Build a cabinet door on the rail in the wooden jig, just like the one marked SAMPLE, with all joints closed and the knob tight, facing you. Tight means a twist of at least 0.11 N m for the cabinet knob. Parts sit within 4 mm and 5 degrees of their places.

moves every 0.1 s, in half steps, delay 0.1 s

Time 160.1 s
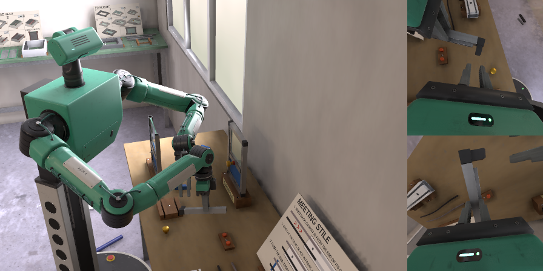C530 R501770583508598484512515598019e430724527 L480770604504573431400508502020e487733735

R502522490524544480500 L553466585519456528500e495448548
R500520490528550479500 L554470591521452528500e492446551
R498520489530552479500e452554483 L553472599521448528500
R498518487530552481500 L546476602522448526500
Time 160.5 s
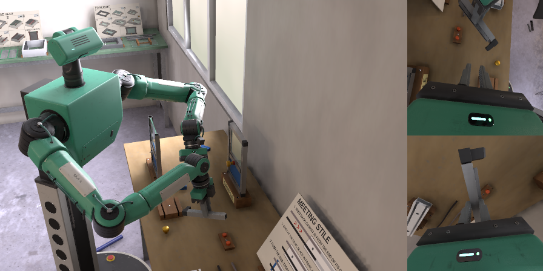C530 R502774582518598497542495591019e422731522 L491763622508582443404491473020e486722746

R498516487532552484500 L543480608520446524522
R496512487533550486500 L539486609518446522500
R494512487533550486500 L534490610519444520500
R494508487535550486500 L530494611519442516500
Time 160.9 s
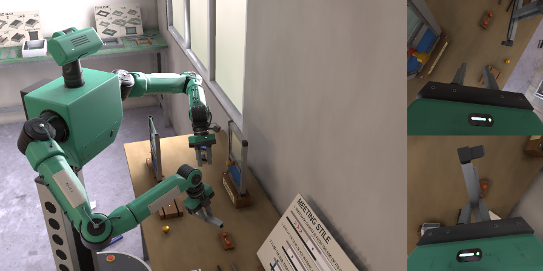C530 R502778579530595510570471565019e412741519 L501759644511590459425481437042e480713759

R493504482535550488500e443548498 L526498613520442514500
R491502482537550489500 L520504614518442512500
R489500482539548489500 L515510615517442509500
R488498488540546491500 L510514612517442505500
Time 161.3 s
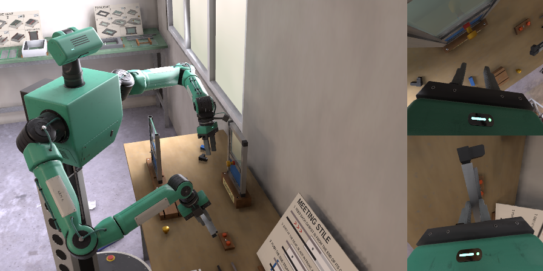C530 R501779576544588520584453526019e399751518 L507759668515596477459485410042e471706770

R487496494542544494500 L506518611518442503500
R488496510546540494500 L501524606516442501500
R487496526548538495500 L496530607516440499500
R485496546549534497500 L489534604515440497500
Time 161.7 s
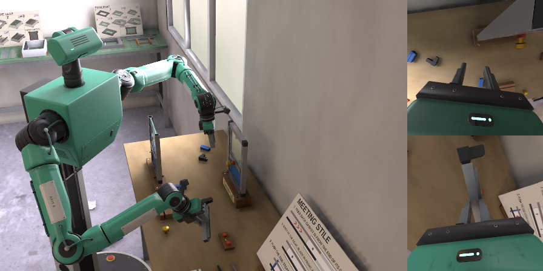C530 R499779575555578529583448483019e388760519 L509763691517598495500495400042e461699778

R486496552547528499500e465552548 L487534593515444495500
R489496537531516498500 L489522557509466496500
L494508519505488497500
hold
